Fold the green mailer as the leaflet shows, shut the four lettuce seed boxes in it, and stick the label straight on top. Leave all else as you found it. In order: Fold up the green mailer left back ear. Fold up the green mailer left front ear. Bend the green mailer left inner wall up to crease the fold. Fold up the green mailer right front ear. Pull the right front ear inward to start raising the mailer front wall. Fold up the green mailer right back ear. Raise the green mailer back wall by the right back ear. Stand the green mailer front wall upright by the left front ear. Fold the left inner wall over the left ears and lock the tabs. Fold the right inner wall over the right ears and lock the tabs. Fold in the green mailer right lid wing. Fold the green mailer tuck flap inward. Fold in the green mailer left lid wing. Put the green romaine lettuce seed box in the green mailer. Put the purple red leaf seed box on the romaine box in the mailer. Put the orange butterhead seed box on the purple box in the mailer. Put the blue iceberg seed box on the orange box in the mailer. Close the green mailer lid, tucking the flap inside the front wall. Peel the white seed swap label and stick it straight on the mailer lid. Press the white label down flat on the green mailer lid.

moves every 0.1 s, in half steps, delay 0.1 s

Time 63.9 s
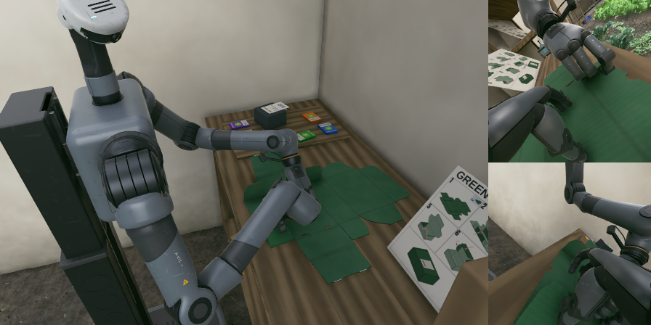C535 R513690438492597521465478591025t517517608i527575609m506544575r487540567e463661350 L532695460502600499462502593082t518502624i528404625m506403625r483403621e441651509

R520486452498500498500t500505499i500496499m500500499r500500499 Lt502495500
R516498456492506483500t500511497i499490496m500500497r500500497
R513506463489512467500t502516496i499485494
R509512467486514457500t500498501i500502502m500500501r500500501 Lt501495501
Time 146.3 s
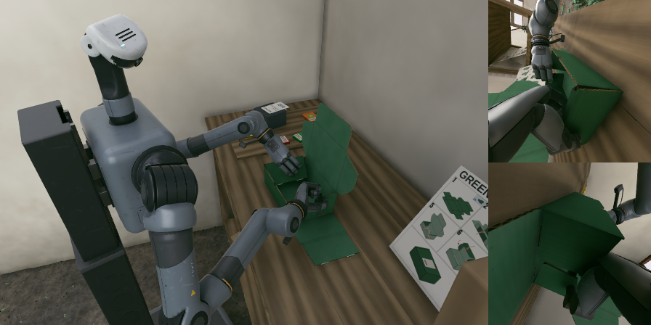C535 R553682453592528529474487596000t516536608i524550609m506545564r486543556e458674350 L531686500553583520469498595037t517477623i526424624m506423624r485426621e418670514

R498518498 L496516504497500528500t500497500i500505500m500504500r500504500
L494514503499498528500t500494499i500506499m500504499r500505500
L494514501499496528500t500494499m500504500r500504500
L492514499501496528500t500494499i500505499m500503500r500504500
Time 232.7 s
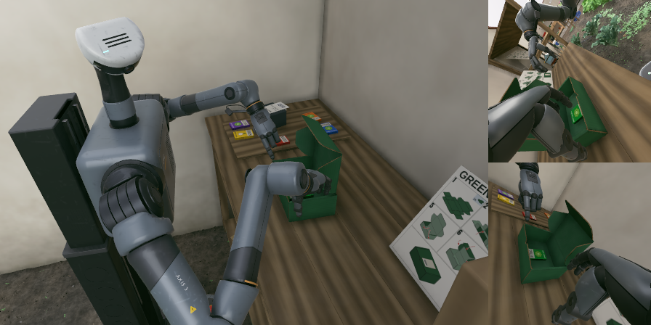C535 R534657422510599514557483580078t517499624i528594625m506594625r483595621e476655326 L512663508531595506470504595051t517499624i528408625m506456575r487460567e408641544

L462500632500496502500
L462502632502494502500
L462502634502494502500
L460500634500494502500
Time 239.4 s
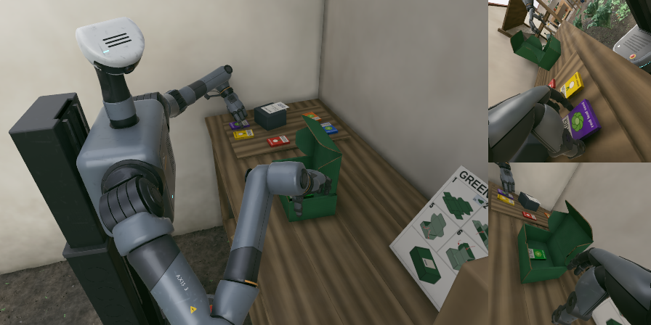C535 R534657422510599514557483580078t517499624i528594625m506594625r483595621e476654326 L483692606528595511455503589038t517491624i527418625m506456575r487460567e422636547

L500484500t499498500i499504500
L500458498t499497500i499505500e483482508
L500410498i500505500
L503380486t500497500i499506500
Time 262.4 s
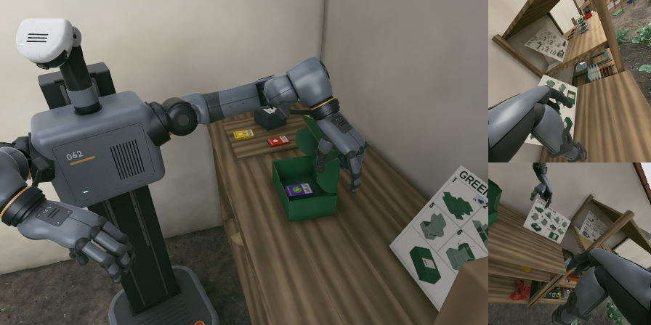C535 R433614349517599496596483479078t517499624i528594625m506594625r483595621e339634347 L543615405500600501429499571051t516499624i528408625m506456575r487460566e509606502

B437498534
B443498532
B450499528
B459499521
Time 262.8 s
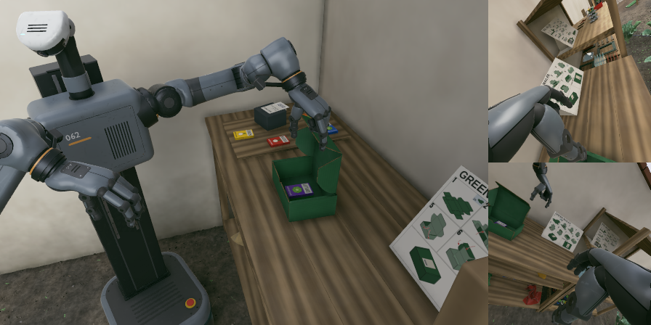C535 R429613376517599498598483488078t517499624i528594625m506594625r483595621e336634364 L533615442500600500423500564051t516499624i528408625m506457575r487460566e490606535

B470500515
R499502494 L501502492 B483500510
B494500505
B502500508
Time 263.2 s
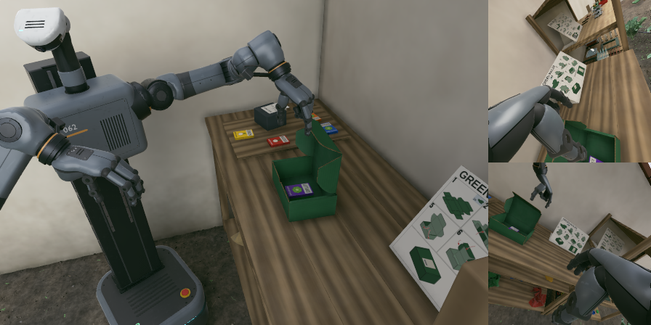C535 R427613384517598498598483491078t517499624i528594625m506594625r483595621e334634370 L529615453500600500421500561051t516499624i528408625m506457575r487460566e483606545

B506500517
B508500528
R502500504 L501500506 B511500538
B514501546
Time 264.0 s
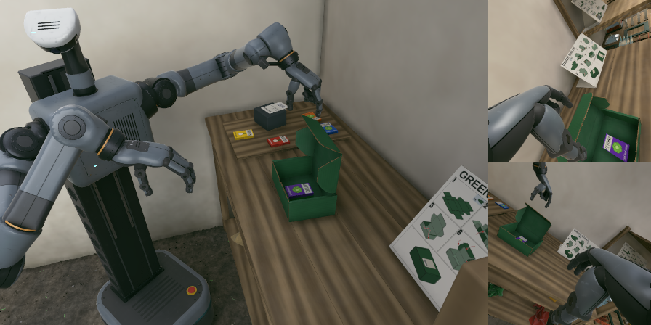C535 R459614394517599503597483515078t517499624i528594625m506594625r483595621e371634358 L541615485500600501408500540051t516499624i528408625m506457575r487460566e474606564

R502500502 B523502577
L500500504 B525502580
B526502581
R500500500 B526502583
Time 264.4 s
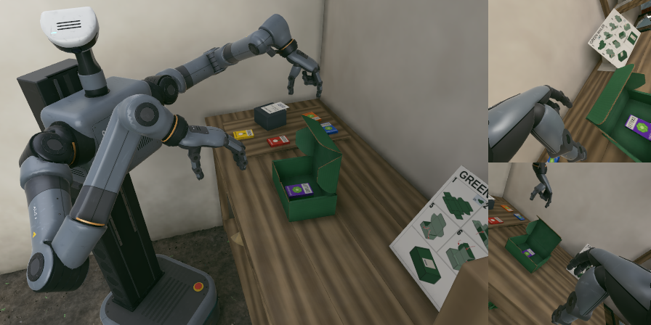C535 R486614411516599507591483537078t517499624i528594625m506594625r483595621e409634356 L544615520500600500402500517051t516499624i528408625m506457575r487460566e461606580

B526502583
B525502580
B524502578
L498500500 B523502574
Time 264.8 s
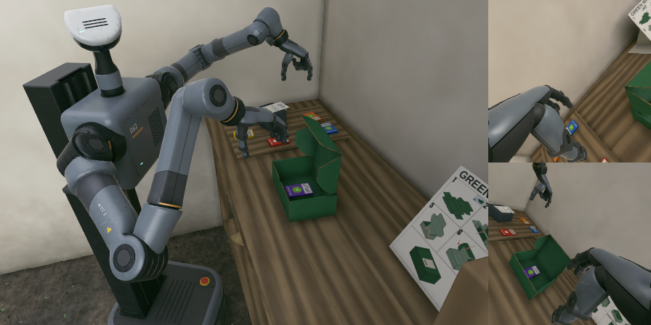C535 R507614432514599510581483556078t517499624i528594625m506594625r483595621e439634360 L540615550499600500400499496051t516499624i528408625m506457575r487460566e448606590

B522502569
B520502563
B518502556
B516501547
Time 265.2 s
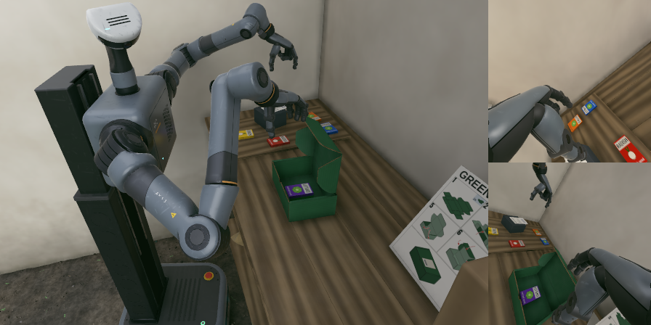C535 R523614458511599513567483573078t517499624i528594625m506594625r483595621e477634375 L529615581499600500404500474051t516499624i528408625m506456575r487460566e427606600

R498498498 L498498498 B513501539
L500498496 B510501531
R498500496 L500498496 B507501523
B504501513
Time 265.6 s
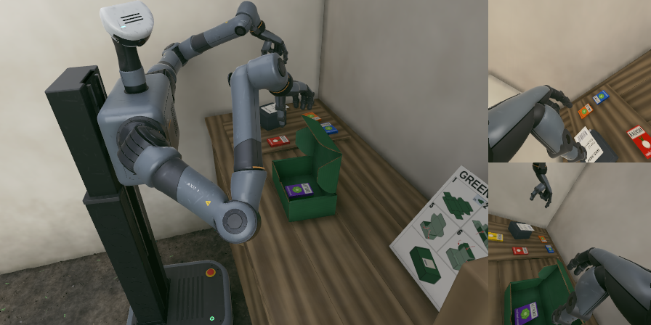C535 R528614470510599514559483579078t517499624i528594625m506594625r483595621e491634383 L523615593499600500407499464051t516499624i528408625m506456575r487460566e419606602

R498500496 L500498498500502500500
hold
hold
L500500498
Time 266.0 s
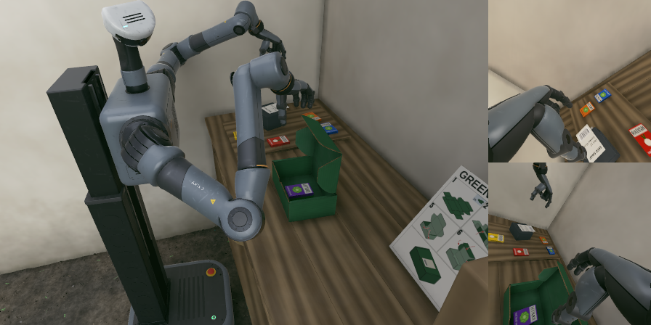C535 R528614470510599514559483579078t517499624i528594625m506594625r483595621e492634384 L522615594499600500407499464051t516499624i528408625m506456575r487460566e419606602

hold
hold
hold
hold
R505506449500504500500 L534534515500496500500 B500500500
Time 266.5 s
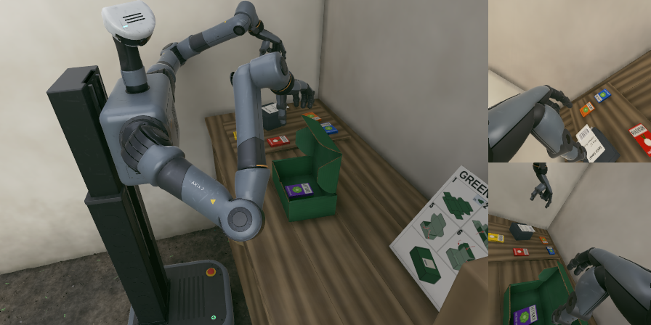C535 R528614470510599514559483579078t517499624i528594625m506594625r483595621e492634384 L522615594499600500407499464051t516499624i528408625m506457575r487460566e419606602

R513514398500508500500 L569568534500492500500e536500499
R517518376500510500500 L584582540500492500500
R518518374500510500500 L586584538500492498500
R517518378500510500500 L584584540500492498500
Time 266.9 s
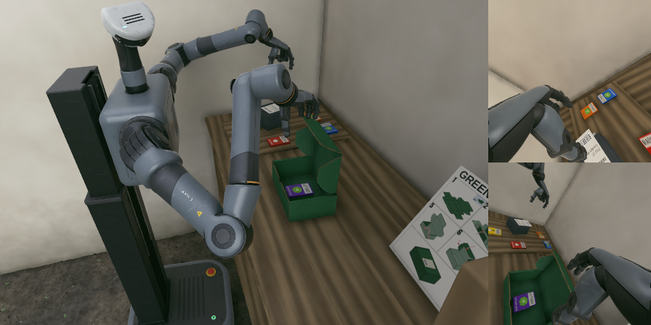C535 R531616450511598514563482576078t517499624i528594625m506594625r483595621e478641372 L536629600499600500408499460051t516499624i528408625m506456575r487460566e430610601

R515522382498510500500 L582584541500492498500
R516540390498510500500 L582584541502492498500
R519564400498512500500 L584586538502490498500
R522586416500514500500e428552501 L584586538502490498500
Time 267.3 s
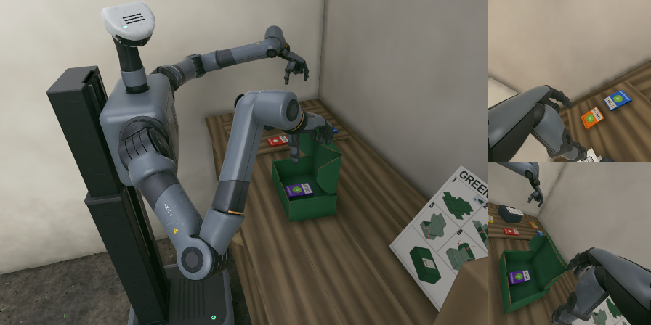C535 R534621429512598513567482572078t517499624i528594625m506594625r483595621e468646367 L551644607499600499410499456051t516499624i528408625m506456575r487460566e442618598

R524598432500514500500 L580586537502492498500
R523606442498514502500 L563592532502494498500
R521598446498512500500 L546594524502496498500
R513560467 L523586512
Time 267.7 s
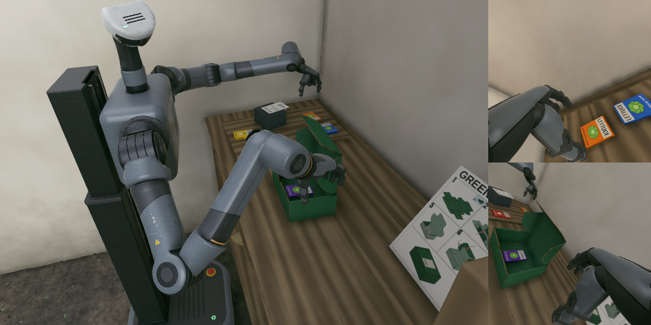C535 R540645411513598512575483564078t517499624i528594625m506594625r483595621e449658368 L569665615499600499413499450051t516499624i528408625m506456575r487460566e460627587

R503520488498502500500 L508570503
L500542502
R498498502
hold
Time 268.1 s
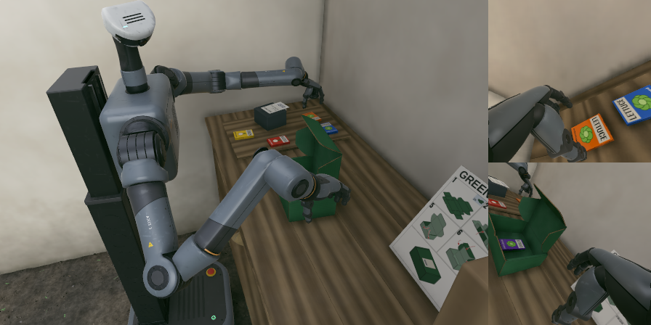C535 R541650408513599511576483563078t517499624i528594625m506594625r483595621e448659368 L571678616500600500413500450051t516499624i528408625m506456575r487460566e461631585

hold
hold
hold
R500498502
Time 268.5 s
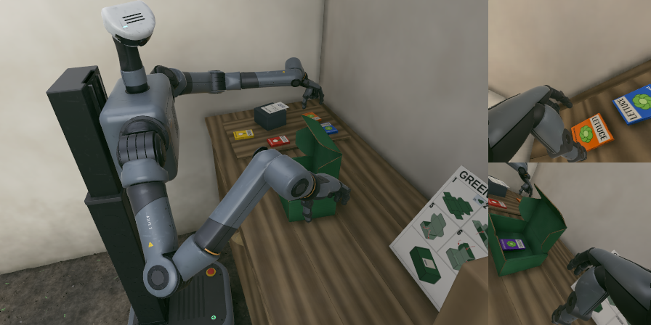C535 R541650408513599511576483563078t517499624i528594625m506594625r483595621e448659368 L571677616500600500414500450051t516499624i528408625m506456575r487460566e461631585

hold
R500498500
hold
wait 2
L500536496502500498500
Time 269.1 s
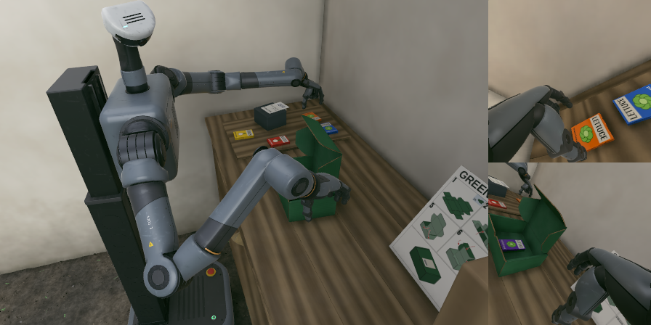C535 R541649408513599511576483563078t517499624i528594625m506594625r483595621e448659368 L571677616500600500414500450051t516499624i528408625m506456575r487460566e461631585

L497570492502502496500
L497570494
L500550498
L500534498
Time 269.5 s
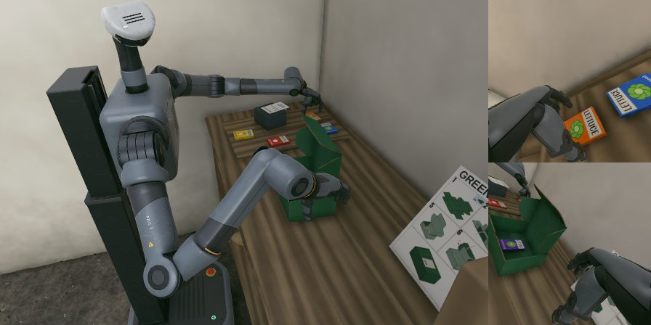C535 R541649409513599511576483563078t517499624i528594625m506594625r483595621e448659368 L571689615502600501413502450051t516499624i528408625m506456575r487460566e460636583

L500526498
L500512500
hold
R500500502
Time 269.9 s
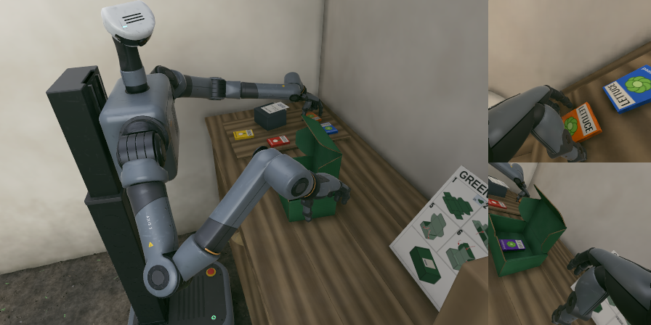C535 R540649408513599511576483563078t517499624i528594625m506594625r483595621e448659368 L571693615501600500413502450051t516500624i528408625m506456575r487460566e461637582

hold
Lt501498500i500503500
L500502500t501496500i500505500
L500498500
L500498500t500495500i499505500
Lt500495500i500505500
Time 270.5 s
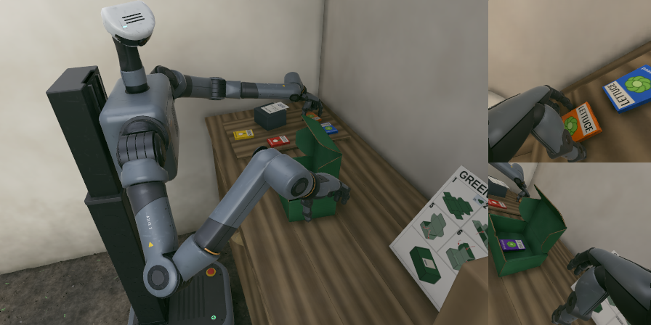C535 R541649409513599511576483563078t517499624i528594625m506594625r483595621e448659368 L571693615501600500413501450046t517497624i527413625m506456575r487460566e461637582

Li500505500
Lt500496500i500505500
Lt500497500i500505500
Lt500497500i500505500
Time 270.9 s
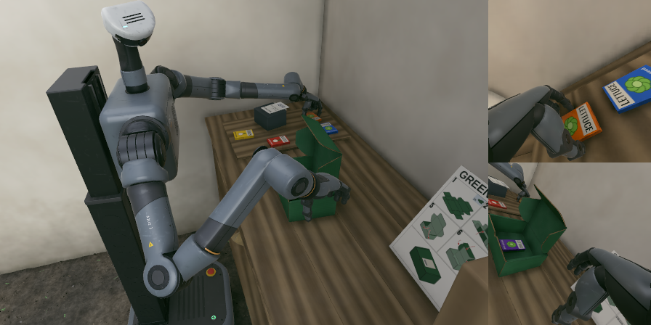C535 R541649409513599511576483563078t517499624i528594625m506594625r483595621e448659368 L571693615502600501413502450038t517493624i527419625m506456575r487460566e461637582

Lt500501500i500501500
Lt500497500i500503500m500500499
Lt500494500i499506499m500500497r500500497
hold
Lt501492500i500507499m500500497r500500497
Lm500500497r500500497
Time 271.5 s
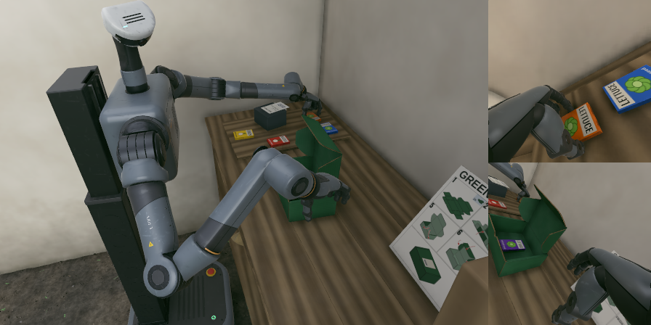C535 R541649409513599511576483563078t517499624i528594625m506594625r483595621e448659368 L571693615502600501413502450036t516492624i526422625m506456572r487460564e461637582

L500498500m500500497r500500497
L500488500m500500497r500500497
L500470500e493484513
L500428500m500500497r500499498
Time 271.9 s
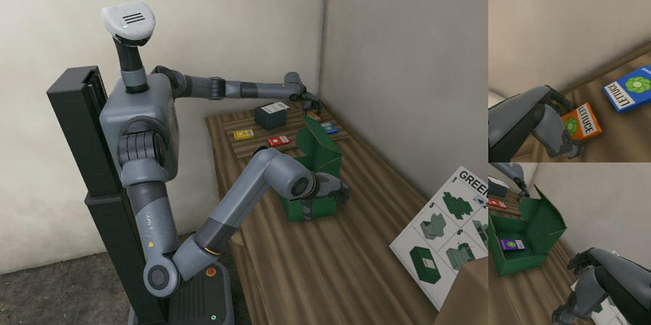C535 R541649409513599511576483563078t517499624i528594625m506594625r483595621e448659368 L571691615502600501413502450036t516492624i526422625m506456569r487460560e460636583

L498388496500502500500
L486376477500508500500
L471394452500514500500
L455438422500522500500
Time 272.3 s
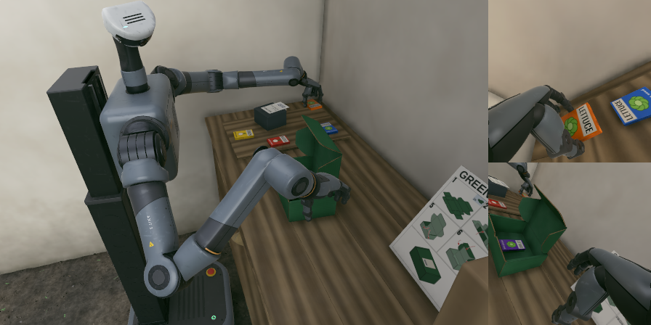C535 R541649409513599511576483563078t517499624i528594625m506594625r483595621e448659368 L569669612502600501411502454036t516491624i526422625m506456566r487459558e455628590

L442476397500528502500
L435498385498532504500m500499499r500499499e434496528
L435500383498534502500e442492523
L435502381498534502500e448492519
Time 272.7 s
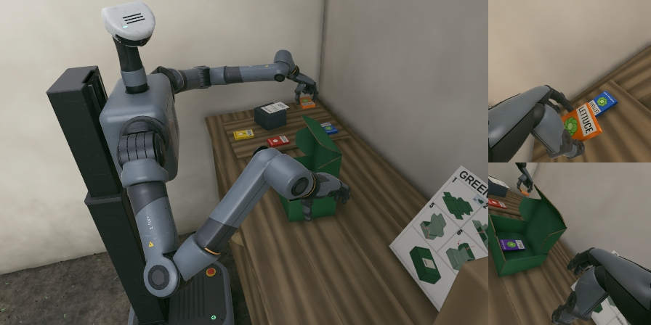C535 R541649409513599511576483563078t517499624i528594625m506594625r483595621e448659368 L557663591502600501404502473036t516491624i526422625m506456565r487458558e441627596

L435504381498534502500e457494514
L435502383498532502500e465492511
L433502382498532502500
L433502384498534502500
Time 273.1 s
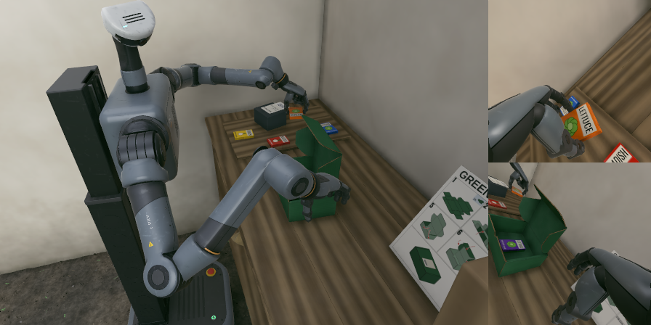C535 R541649409513599511576483563078t517499624i528594625m506594625r483595621e448659368 L542663565502600501400502497036t516491624i526422625m506455565r487458558e433626599

L435502383498534502500
L435502383498534502500
L435502383498534502500
L435502383498532502500
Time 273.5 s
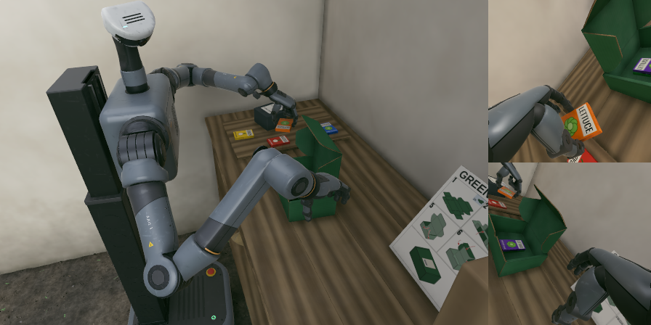C535 R541649409513599511576483563078t517499624i528594625m506594625r483595621e448659368 L528663541501600501402501522036t516491624i526422625m506455565r487458558e431627599

L437500385498532502500
L450500398498526502500
L466500411498520502500e542540474
L478502414500516502500e547586447
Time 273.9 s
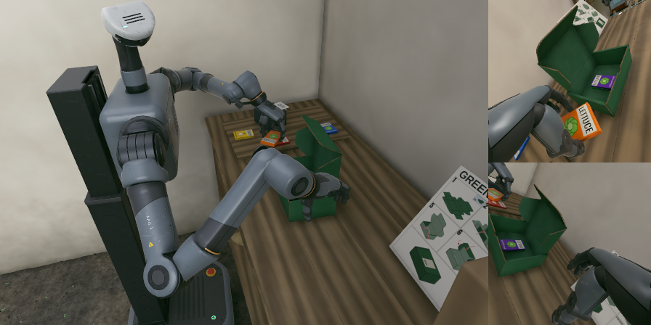C535 R540649409513599511576483563078t517499624i528594625m506594625r483595621e448659368 L516663517501600500409500542036t516491624i526422625m506455565r487458558e438634595

L493502398500510502500e570592429
L513502380498506500500e595562417
L539504378
L560508388
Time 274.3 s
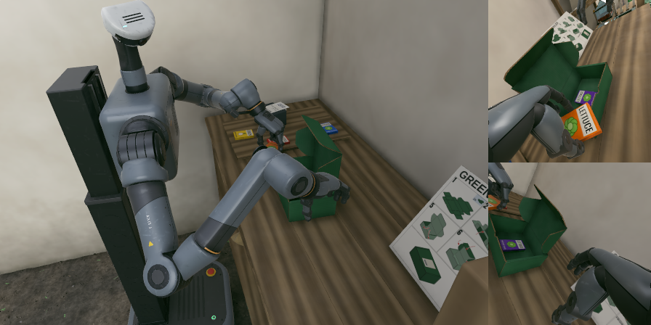C535 R540649409513599511576483563078t517499624i528594625m506594625r483595621e448659368 L517663494500600500412500548036t517491624i526422625m506455565r487458558e456648578

L584512404
L593512425
L562508458
L523504488
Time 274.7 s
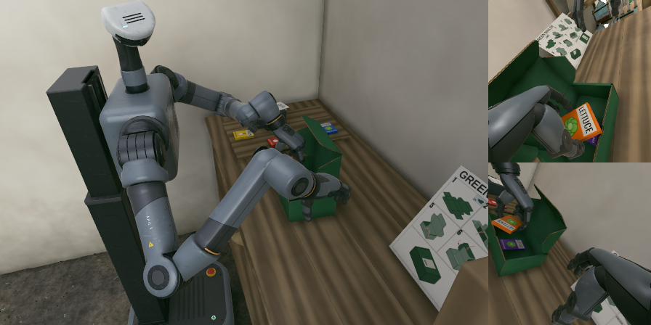C535 R541649408513599511576483563078t517499624i528594625m506594625r483595621e448659368 L533666475499600501413499549036t517491624i526422625m506455565r487458558e472647562

hold
hold
hold
L502500500
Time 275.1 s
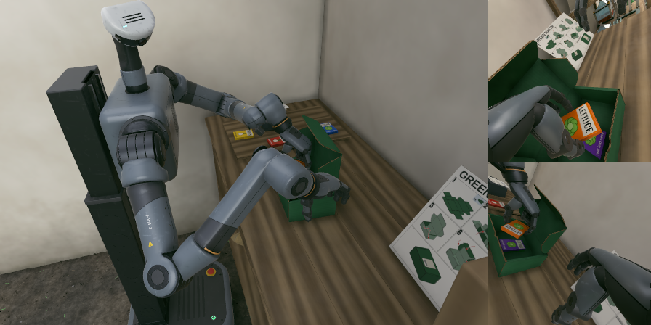C535 R540649409513599511576483563078t517499624i528594625m506594625r483595621e448659368 L534666475500600500412500548036t517491624i526422625m506455565r487458558e471647563

L508516503
L517548512500498500500
L520572516
L515576511
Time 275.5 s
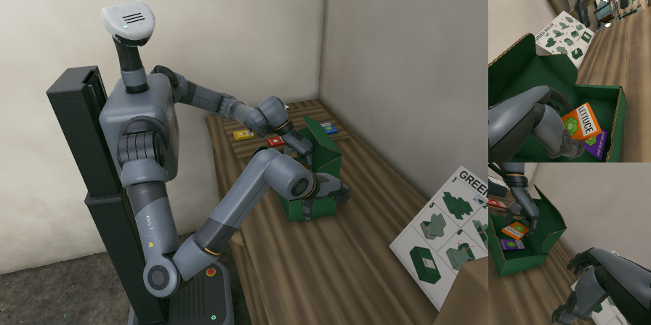C535 R540649408513599511576483563078t517499624i528594625m506594625r483595621e448659368 L536671476500600500412500548036t517491624i526422625m506455565r487458558e470648563

L509564505
L502548502
L500532502
L498524500
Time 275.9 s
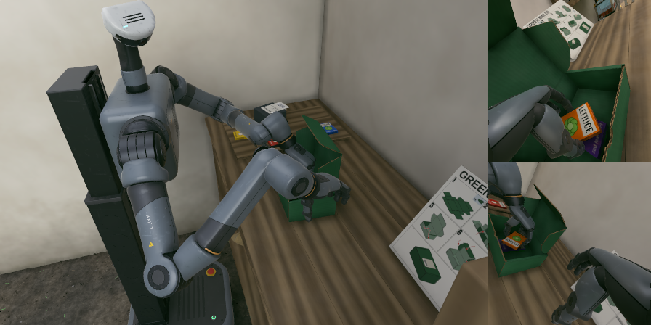C535 R541649409513599511576483563078t517499624i528594625m506594625r483595621e448659368 L539685477500600500412500547036t517491624i526422625m506455565r487458558e466653563

L500516500
L500506500
hold
hold
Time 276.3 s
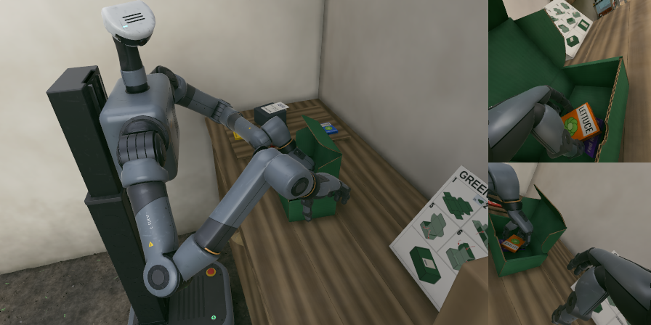C535 R541649409513599511576483563078t517499624i528594625m506594625r483595621e448659368 L538688477500600500412500547036t517491624i526422625m506455565r487458558e465654563

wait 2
Rt500502500i500497500m500497500r500496500 Lt501495500i500505500
Rt500508500i499492500m500492500r501490500 Lt500498500i500502500
Rt500511500i499488500m500488500r501487500 Lt500501500i500499500
Rt500511500i499488500m500488500r501487500 Lt500502500i500499500
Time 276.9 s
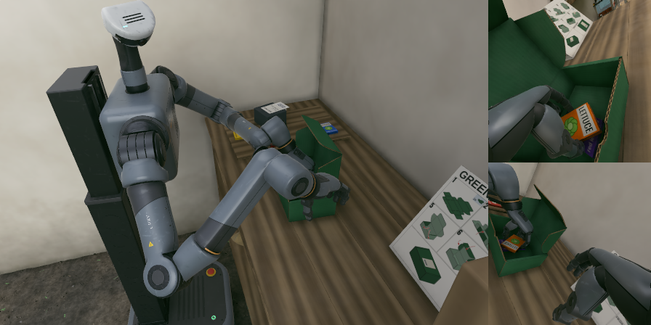C535 R541649409513599511576483563063t517506624i527586625m506586625r484585621e448659368 L538688477500600500412500547038t516492624i526421625m506455565r487458558e465654563

Rt500510500i499488500m500488500r501488500 Lt500502500i500498500
Rt500510500i499488500m500488500r501488500 Lt500502500i500498500
Rt500509500i499488500m500488500r501489500 Lt500505500i500493500m500500502r500500501
Rt500510500i499488500m500487500r501489500 Lt500508500i501489500m500501505r500501505
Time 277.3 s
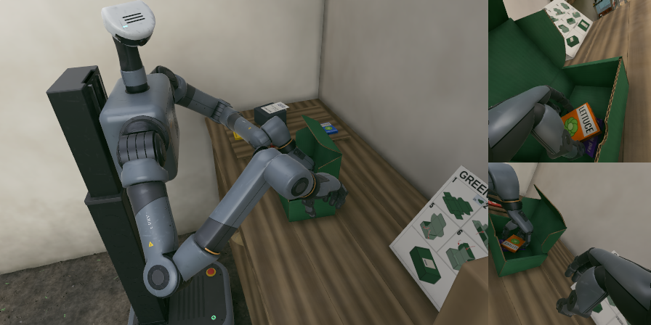C535 R541649409513599511576483563035t517518624i526570625m506571625r485570621e448659368 L538688477500600500412500547042t516495624i527418625m506455566r487458558e465654563

Rt500510500i499494500m500492500r501491500 Lt501505500m500500506r500501505
Rt500511500i499494500m500494500r500496500 Lt500501500m500500506r500501506
Rt500503499i500496499m500498499r500497500 Lt500499500m500500505r500501504
Rt501513496i499489497m500494498 Lt500499500r500501503
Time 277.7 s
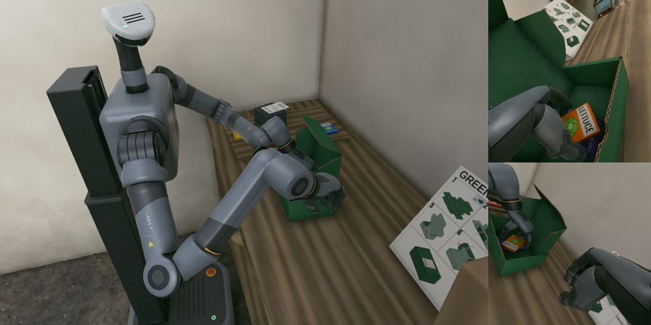C535 R541649409513599511576483563015t517530624i525561625m506561625r486562621e448659368 L538688477500600500412500547051t517500624i528409625m506456573r487460565e465654563

Rt500504500i500499500m500499500 Lr500500502
Rt501508498i500497499m500498499
Rt499496502i500504502m500502501
Rt499498501i500503501
Rm500501501
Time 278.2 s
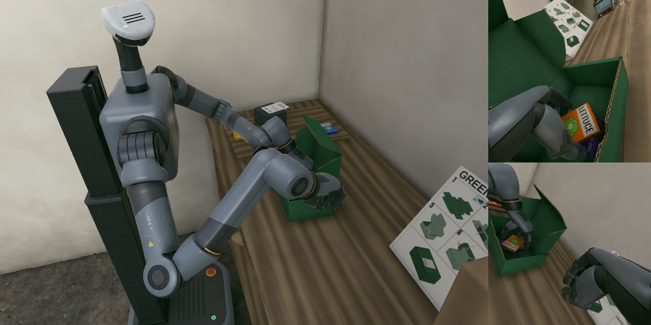C535 R541649409513599511576483563008t517535623i525559625m506560624r486561621e448659368 L538688477500600500412500547050t517499624i528409625m506456575r487460567e465654563

hold
L500496500
L500484500
R500502502502500498500 L500466500500502500500
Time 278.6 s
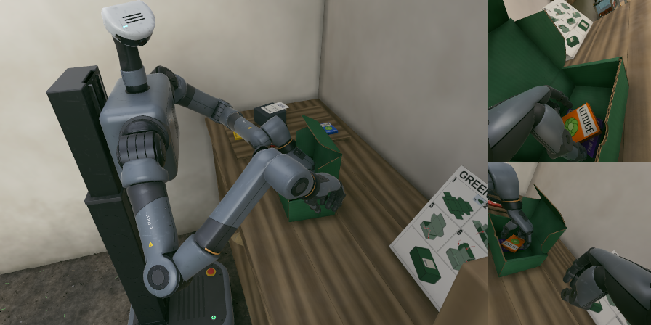C535 R541649409513599511576483563010t516534623i525560625m506560625r486561621e448659368 L538687477500600500412500547050t517499624i528409625m506456575r487460567e466654563

R505508510510490495500 L494430499500516500500e521466514
R508516517517480490500 L484402495500534500500
R510520521519476488500 L466410501500554500500
R510520521521476488500 L445436513500570502500
